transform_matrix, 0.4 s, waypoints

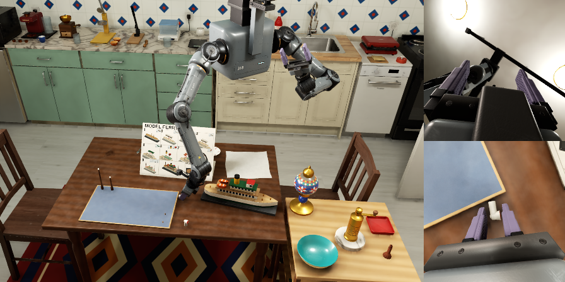R 213 -493 21, -43 -19 -88, -60 79 13, 31. L 384 -10 794, -12 -45 88, 78 50 37, 94. Base. Camera 1539 -1163 1379, -70 44 -56, 53 85 1
right matrix: -0.677 -0.597 -0.431 0.213 -0.581 0.793 -0.185 -0.493 0.452 0.125 -0.883 0.021; gripper: 0.031
left matrix: 0.609 0.784 -0.125 0.384 -0.739 0.503 -0.449 -0.010 -0.289 0.365 0.885 0.794; gripper: 0.094
base: 0.000 0.000 0.000

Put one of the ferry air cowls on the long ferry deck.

right matrix: -0.675 -0.600 -0.430 0.213 -0.584 0.790 -0.185 -0.492 0.451 0.126 -0.884 0.021; gripper: 0.000
left matrix: 0.606 0.785 -0.126 0.384 -0.740 0.499 -0.451 -0.010 -0.291 0.367 0.883 0.794
base: 0.000 -0.001 0.000
